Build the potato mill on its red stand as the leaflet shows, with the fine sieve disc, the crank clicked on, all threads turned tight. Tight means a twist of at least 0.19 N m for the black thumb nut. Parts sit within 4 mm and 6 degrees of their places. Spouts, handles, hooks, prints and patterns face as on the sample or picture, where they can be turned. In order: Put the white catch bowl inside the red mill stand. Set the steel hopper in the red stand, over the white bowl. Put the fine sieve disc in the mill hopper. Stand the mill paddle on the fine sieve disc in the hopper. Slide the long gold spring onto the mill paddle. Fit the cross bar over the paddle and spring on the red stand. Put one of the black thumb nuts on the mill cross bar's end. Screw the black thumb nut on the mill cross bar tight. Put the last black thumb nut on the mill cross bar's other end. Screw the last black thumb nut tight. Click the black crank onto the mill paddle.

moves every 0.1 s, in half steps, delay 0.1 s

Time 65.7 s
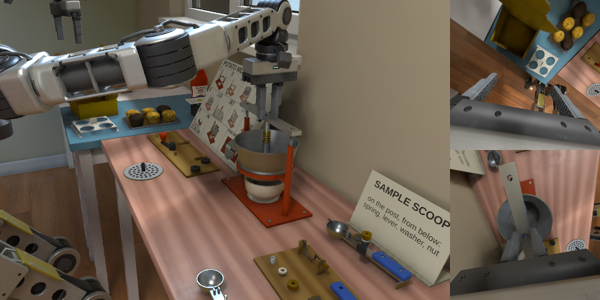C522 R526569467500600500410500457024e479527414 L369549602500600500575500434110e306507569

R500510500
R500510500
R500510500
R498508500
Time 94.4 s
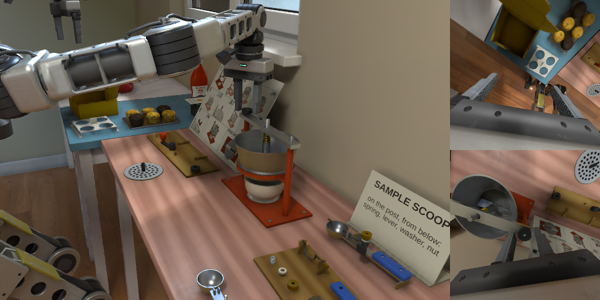C522 R516573490500600500410500543038e480526428 L369549602500600500575500434110e306507569

R500500500500388500500
R500500500500390500500
R500500500500390500500
R500500500500388500500e500496502
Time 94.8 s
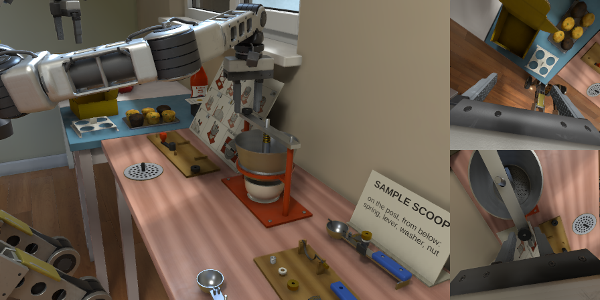C522 R516573490500600500407500463038e480527428 L369549602500600500575500434110e306507569

R500500500500388500500
R500500500500390500500
R500502500500390500500
R502500500500390500500
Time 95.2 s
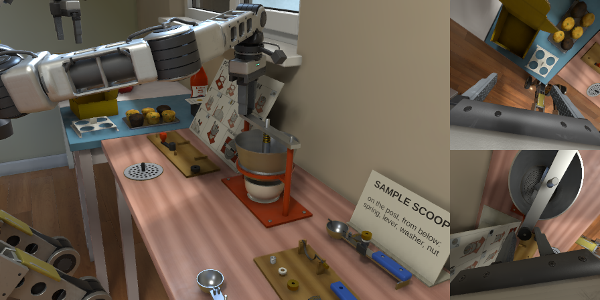C522 R516573490500600500465500407038e480527428 L369549602500600500575500434110e306507569

R500500500500388500500
R500500500500392500462
R500500500500414500500
R500500500500440500500
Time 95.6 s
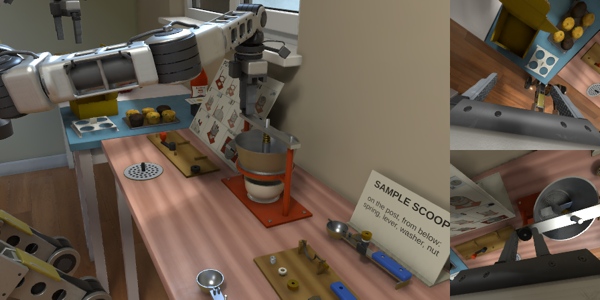C522 R516573490500600500542500409024e480529428 L369549602500600500575500434110e306507569

R500500500500468500500
hold
hold
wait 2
R500500500500522500500
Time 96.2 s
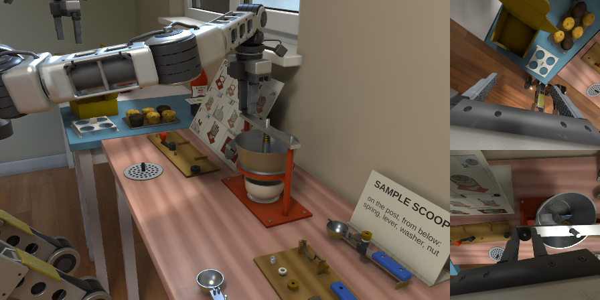C522 R516573490500600500559500419024e480529428 L369549602500600500575500434110e306507569

R500500500500546500500
R500500500500574500500e498494498
R500500500500598500500
R500500500500608500500
